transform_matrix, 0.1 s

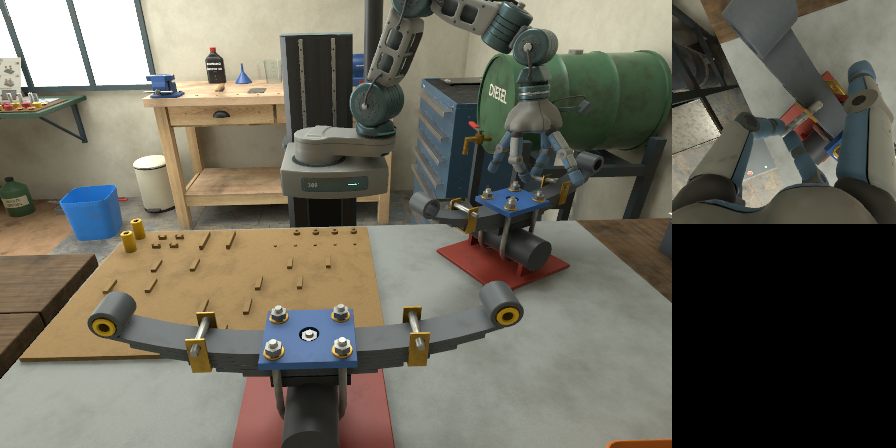R 365 476 151, 17 8 -98, 45 -89 0, 3, tips 0 -11 156, 108 0 151, 0 11 157, -107 0 151. Base. Camera 1216 36 487, -89 1 -46, 2 100 -2
matrix: 0.877 0.448 0.174 0.365 0.440 -0.894 0.084 0.476 0.193 0.003 -0.981 0.151; gripper: 0.003; thumb: 0.000 -0.011 0.156; index: 0.108 0.000 0.151; middle: 0.000 0.011 0.157; ring: -0.107 0.000 0.151
base: 0.000 0.000 0.000

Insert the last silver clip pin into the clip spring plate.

matrix: 0.885 0.459 0.081 0.369 0.457 -0.889 0.043 0.477 0.092 -0.001 -0.996 0.155; gripper: 0.000; thumb: 0.000 0.011 0.142; index: 0.102 0.000 0.153; middle: 0.000 -0.022 0.131; ring: -0.100 0.000 0.155
